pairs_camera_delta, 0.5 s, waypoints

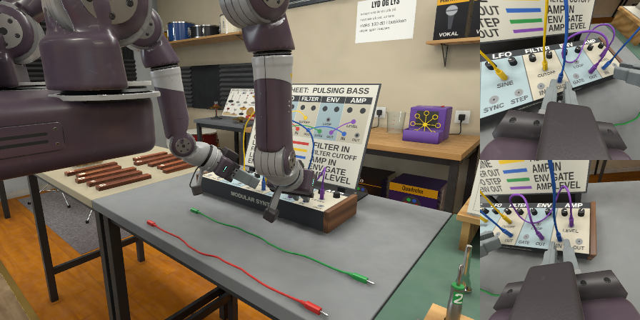R 148 83 790, 38 39 84, 89 10 -45, 16. L 33 58 900, 80 44 40, 33 24 -92, 16. Base. Camera 363, -2 -97 -25

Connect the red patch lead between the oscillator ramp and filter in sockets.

R: position x=-31 y=-2 z=-114 rotation rx=-16.7 ry=-13.1 rz=+1.0 grip=+10 | L: position x=-111 y=-20 z=-36 rotation rx=-1.7 ry=+6.6 rz=+18.5 grip=+10 | base forward=+0 left=+0 turn_left=+0.0
